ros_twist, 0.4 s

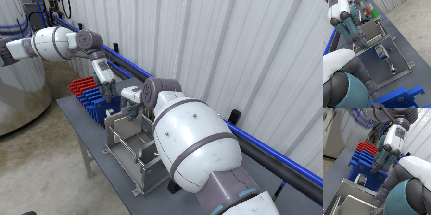R 607 5 170, 2 23 -97, 18 96 23, 0, tips 21 48 153, 24 71 155, 9 56 78. L 612 194 145, 1 -4 -100, -8 100 -4, 0, tips 21 -45 153, 24 -72 155, 8 -54 87. Base. Camera 323 -443 605, 57 57 -59, 74 -66 9

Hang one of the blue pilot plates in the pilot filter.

right_twist: {linear: {x: -0.007, y: 0.029, z: 0.025}, angular: {x: 0.46, y: -0.10, z: 0.33}}
right_gripper: {position: 0.002}
right_thumb: {thumb_x: 0.002, thumb_y: -0.014, thumb_z: -0.001}
right_index: {index_x: 0.000, index_y: 0.011, index_z: -0.001}
right_middle: {middle_x: 0.000, middle_y: -0.003, middle_z: 0.015}
left_twist: {linear: {x: 0.002, y: -0.001, z: 0.142}, angular: {x: 0.00, y: 0.00, z: 0.00}}
left_gripper: {position: 0.000}
left_thumb: {thumb_x: 0.000, thumb_y: 0.000, thumb_z: 0.000}
left_index: {index_x: 0.000, index_y: 0.000, index_z: 0.000}
left_middle: {middle_x: 0.003, middle_y: -0.001, middle_z: -0.012}
cmd_vel: {linear: {x: 0.000, y: 0.000}, angular: {z: 0.000}}
